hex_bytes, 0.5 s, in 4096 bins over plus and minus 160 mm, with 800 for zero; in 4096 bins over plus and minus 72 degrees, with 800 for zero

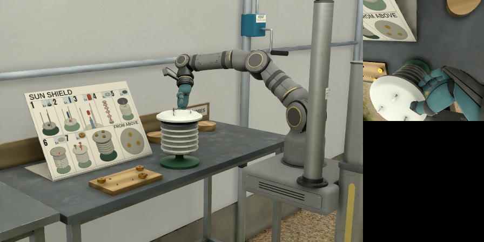R 0 332 1676, -1 22 -98, 0 98 22, 33, tips 13 17 105, 20 63 105, 5 62 105. Base. Camera 1355, 0 22 98, 100 0 0

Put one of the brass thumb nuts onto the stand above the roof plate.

7FC7D974480080080096A800800800800800800800800800800800800
